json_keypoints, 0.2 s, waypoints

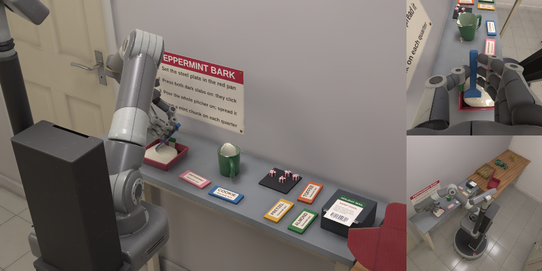R 511 171 118, -5 -76 -64, -100 6 2, 12, tips 0 -20 175, 30 14 178, 0 15 178, -30 16 178. Camera -762 -854 1049, 71 49 -51, 55 -84 -5
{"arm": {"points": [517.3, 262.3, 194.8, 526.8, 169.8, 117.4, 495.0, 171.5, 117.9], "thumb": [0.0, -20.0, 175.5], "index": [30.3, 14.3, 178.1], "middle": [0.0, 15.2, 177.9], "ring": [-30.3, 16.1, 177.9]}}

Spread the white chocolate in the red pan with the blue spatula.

{"arm": {"points": [518.7, 251.5, 194.8, 522.5, 159.3, 117.4, 502.5, 160.4, 117.7], "thumb": [0.0, 5.6, 163.9], "index": [30.3, -0.7, 172.1], "middle": [0.0, 1.2, 171.9], "ring": [-30.3, 2.1, 171.9]}}
